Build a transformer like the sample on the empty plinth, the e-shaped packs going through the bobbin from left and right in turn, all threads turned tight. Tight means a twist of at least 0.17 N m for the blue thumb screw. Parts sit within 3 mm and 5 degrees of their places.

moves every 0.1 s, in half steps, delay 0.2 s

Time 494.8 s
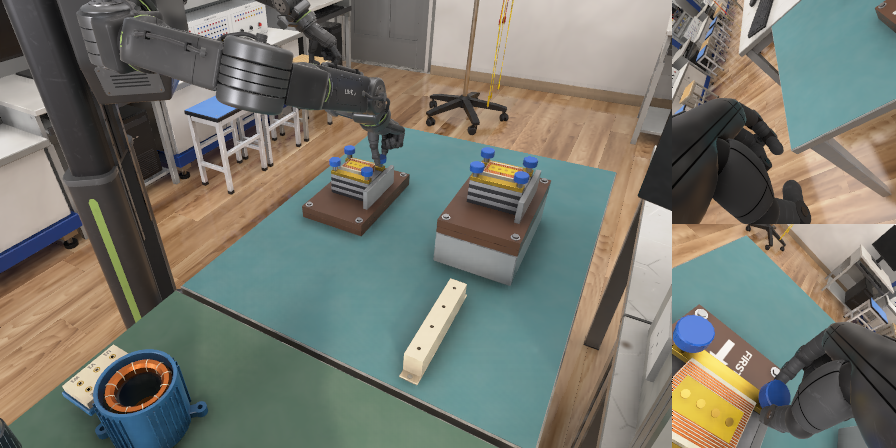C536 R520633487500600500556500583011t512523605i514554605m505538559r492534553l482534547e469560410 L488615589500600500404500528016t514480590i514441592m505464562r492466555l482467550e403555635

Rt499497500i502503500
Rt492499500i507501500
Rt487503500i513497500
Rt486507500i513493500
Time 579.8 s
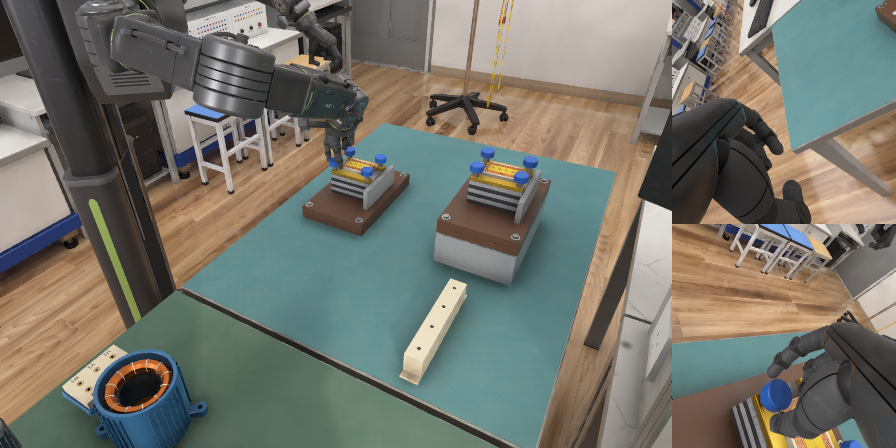C536 R494632483499600500490500599011t500524605i526557605m505538559r492534553l483533548e463558403 L488615589500600500404500528016t514480590i514441592m505464562r492466555l482467550e403555635

Rt514517497i490483494
Rt516511498i493487495
Rt516511498i494488495
Rt515513496i494487494
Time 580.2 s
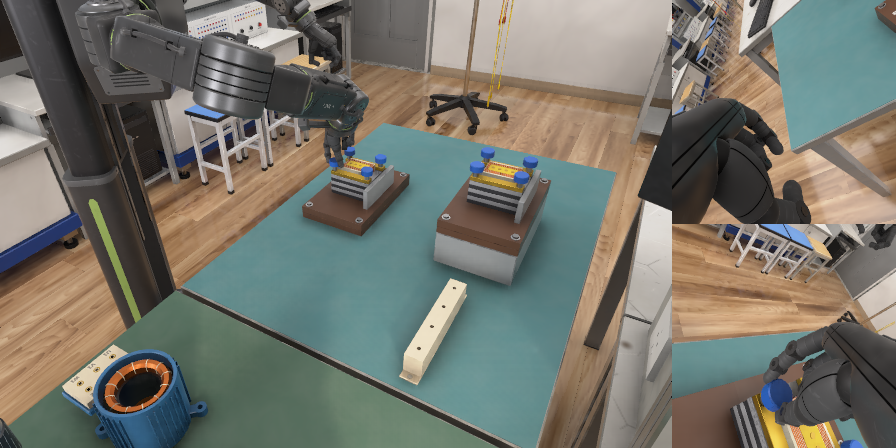C536 R494632483499600500490500599002t501529605i524550605m505538559r492534553l483533548e463558403 L488614588500600500404500528016t514480590i514441592m505464562r492466555l482467550e403555635

Rt514515495i493486493
Rt514517494
Rt513518493i494484493
hold
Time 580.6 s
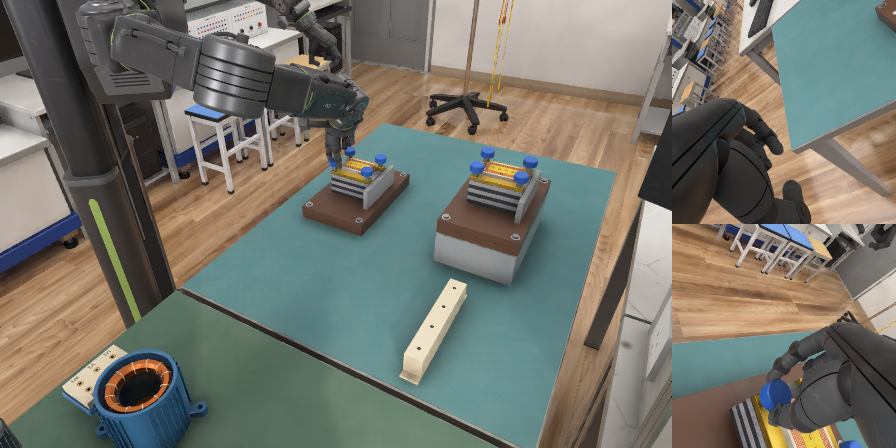C536 R494632483499600500490500599007t505526605i521553605m505538559r492534553l483533548e463558403 L488615589500600500404500528016t514480590i514441592m505464562r492466555l482467550e403555635

Rt511520492
Rt509521492i500482494
Rt502500499i498502500
Rt500497499i498505500
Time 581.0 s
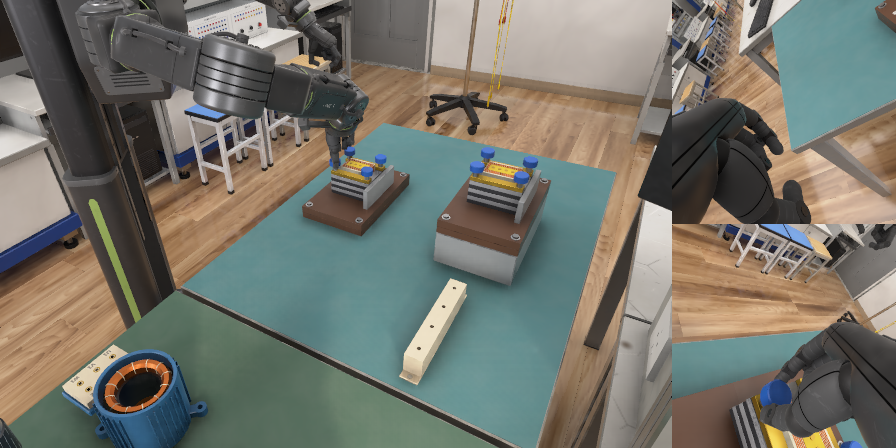C536 R494632483499600500490500599010t513524605i514555605m505538559r492534553l483533548e463558403 L488615589500600500404500528016t514480590i514441592m505464562r492466555l482467550e403555635

Rt499496500i499505500
Rt496497500i504503500
Rt490500500i510499500
Rt486505500i514495500
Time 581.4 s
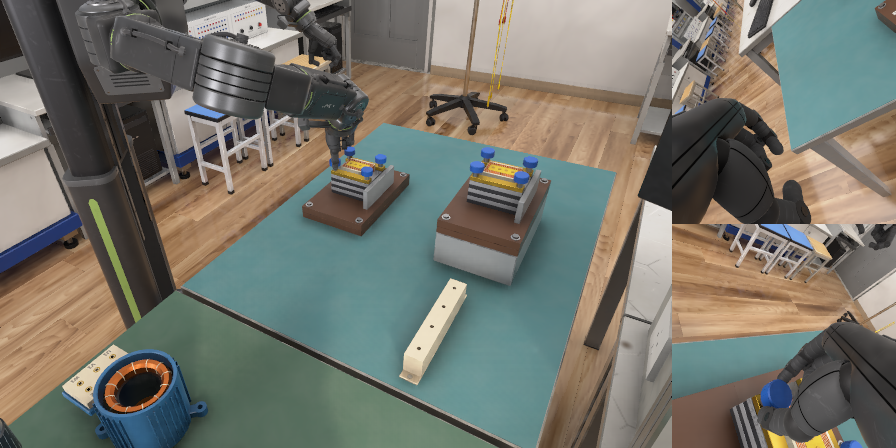C536 R494632483499600500490500599015t513521604i512560605m505538559r492534553l483533548e463558403 L487614588500600500404500528016t514480590i514441592m505464562r492466555l482467550e403555635

Rt487508500i512493500
Rt495510500i504491499
Rt506514499i495487497
Rt514517497i491483494
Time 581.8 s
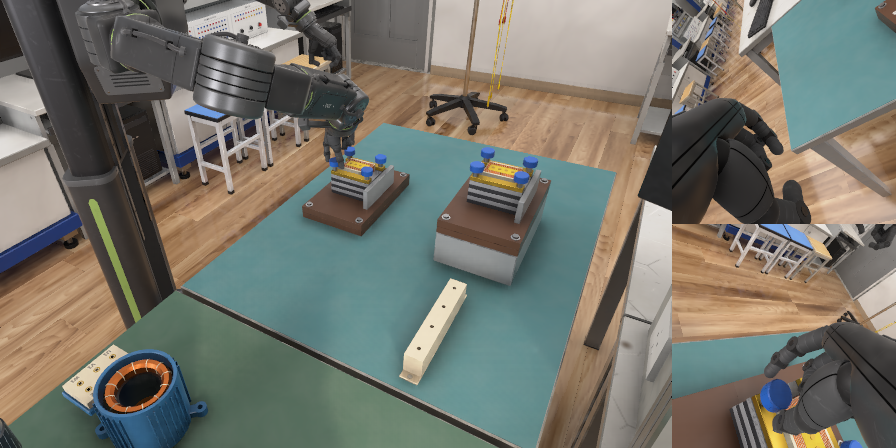C536 R494632483499600500490500599009t498525605i528555606m505538559r492534553l483533548e463558403 L488615589500600500404500528016t514480590i514441592m505464562r492466555l482467550e403555635

Rt517512498i493487495
hold
Rt516512497i493487495
Rt515514496i493486494
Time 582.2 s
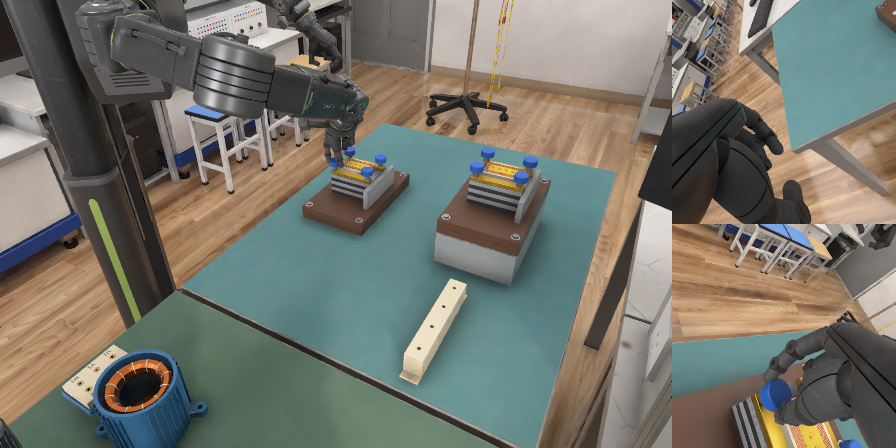C536 R494632483499600500490500599002t502529605i525550605m505538559r492534553l483533548e463558403 L488615588500600500404500528016t514480590i514441592m505464562r492466555l482467550e403555635

R496500499t514515494i492486493
Rt514517493i493485493
Rt514518493
Ri497483493
